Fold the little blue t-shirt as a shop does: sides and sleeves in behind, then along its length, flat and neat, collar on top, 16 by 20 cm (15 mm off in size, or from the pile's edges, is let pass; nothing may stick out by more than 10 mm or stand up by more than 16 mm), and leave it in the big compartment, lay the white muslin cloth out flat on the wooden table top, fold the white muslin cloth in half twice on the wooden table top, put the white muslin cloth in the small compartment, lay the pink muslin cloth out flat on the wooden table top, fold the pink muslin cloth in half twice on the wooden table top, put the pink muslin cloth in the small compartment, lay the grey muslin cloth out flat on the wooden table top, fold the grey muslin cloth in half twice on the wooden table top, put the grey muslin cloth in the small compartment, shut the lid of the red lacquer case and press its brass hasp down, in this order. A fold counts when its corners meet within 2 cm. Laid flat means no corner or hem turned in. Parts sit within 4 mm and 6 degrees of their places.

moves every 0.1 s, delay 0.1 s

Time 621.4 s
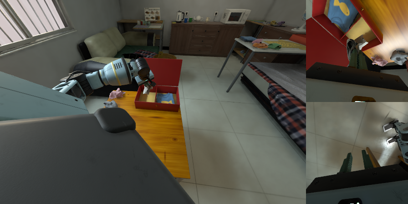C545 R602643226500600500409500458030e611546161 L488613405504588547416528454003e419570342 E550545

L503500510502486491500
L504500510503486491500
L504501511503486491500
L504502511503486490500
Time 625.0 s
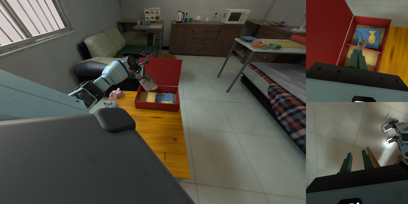C545 R602643226500600500409500458030e611546161 L493614425561575525502530405003e428580341 E550545

L500499503493499485500
L500499504493499485500
L500499504493499485500
L500498504493499486500
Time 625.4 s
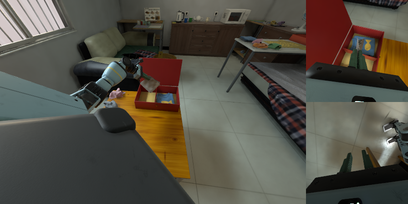C545 R602643226500600500409500458030e611546161 L493613426577561518509518402003e433581342 E550545

L500499504493498486500
L500499504493498486500
L500500504494499487500
L500500503495499490500
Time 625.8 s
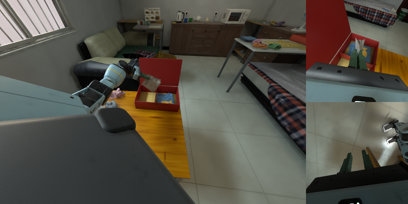C545 R602643226500600500409500458030e611546161 L493613428588545514513505401003e440577344 E550545

L501499501497499493500
L501499500498500497500
L500500500
L500500500500500500500
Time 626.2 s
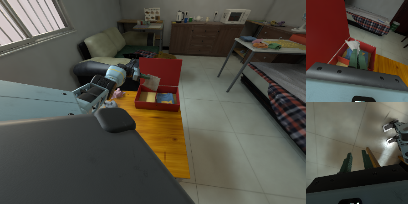C545 R602643226500600500409500458030e611546161 L493612428592537513514500401003e444572347 E550545

hold
hold
hold
hold
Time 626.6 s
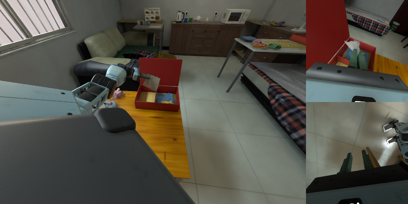C545 R602643226500600500409500458030e611546161 L493612428592537513514500401003e443573346 E550545

hold
hold
hold
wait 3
L499500501502501501500
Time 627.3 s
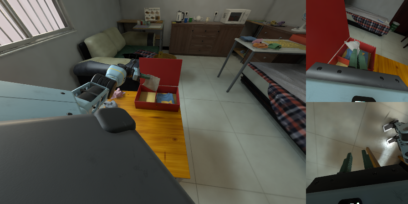C545 R602643226500600500409500458030e611546161 L493613428592537513514500401003e443573346 E550545

L499500502504501503500
L498501503507501506500
L497502504510502508500
L497501505512502509500
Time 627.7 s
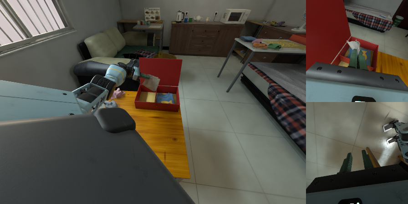C545 R602643226500600500409500458030e611546161 L492613430589543515511512401003e441575345 E550545

L498501506512502509500
L498502506512502509500
L497503507513502509500
L497504507513503509500
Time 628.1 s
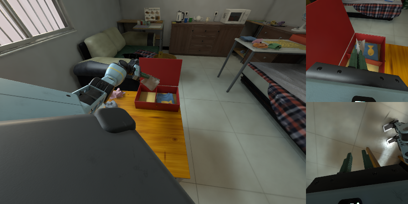C545 R602643226500600500409500458030e611546161 L491614432583552522505531405003e438578344 E550545

L498504507512503509500
L499504507512502509500
L498505507512501510500
L497505507512499510500e488506496
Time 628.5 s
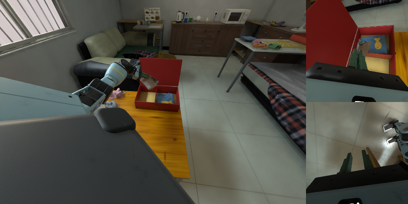C545 R602643226500600500409500458030e611546161 L490616435575559529496548413003e437579343 E550545

L498507507510497510500
L498509508509494510500
L498511509509492510500
L498513510508492510500
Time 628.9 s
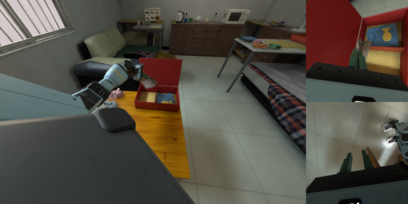C545 R602643226500600500409500458030e611546161 L489620439563565544494560420003e433582341 E550545

L499515509508491510500
L500516508508491510500
L500516506507493509500
L501517505506494506500
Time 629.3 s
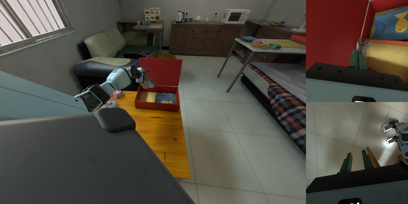C545 R602643226500600500409500458030e611546161 L489627443547567558494567426003e433584340 E550545

L501520504504495504500
L501522503503496504500
L502521503503497504500
L502517502503497503500
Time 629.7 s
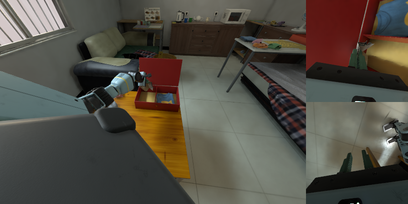C545 R602643226500600500409500458030e611546161 L490636444539567564494571430003e438588339 E550545

L502511501
L501506500
hold
hold
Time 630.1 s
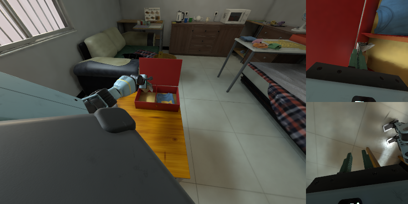C545 R602643226500600500409500458030e611546161 L490639444537566565494572431003e440589339 E550545

hold
hold
hold
hold
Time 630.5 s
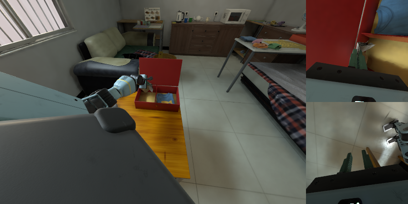C545 R602643226500600500409500458030e611546161 L490639444537566565494572431003e440589339 E550545

hold
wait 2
L501502502500499501500
L502505503501498502500
L504508505501497503500
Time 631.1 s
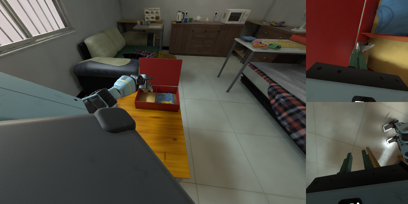C545 R602643226500600500409500458030e611546161 L490640445536566566494572431003e442588339 E550545

L505510507501496504500
L505511505500495504500
L504513504500495504500
L503514502501496504500
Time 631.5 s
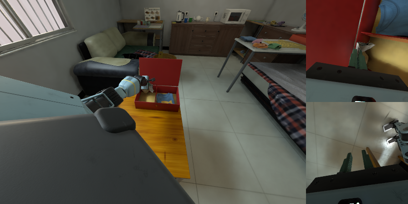C545 R602643226500600500409500458030e611546161 L492644447528568568494572431003e452587340 E550545

L503515500501496504500
L503515499500496504500
L503513498500497503500
L501511495500498502500
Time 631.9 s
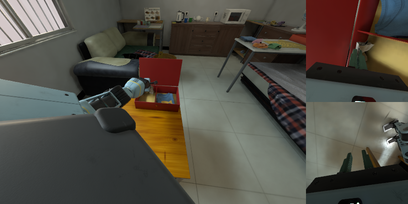C545 R602643226500600500409500458030e611546161 L494651447520569570494572431003e461584340 E550545

L500508492500498502500
L500506488499498502500
L500504485e474516493
L500503483499499501500e473514493
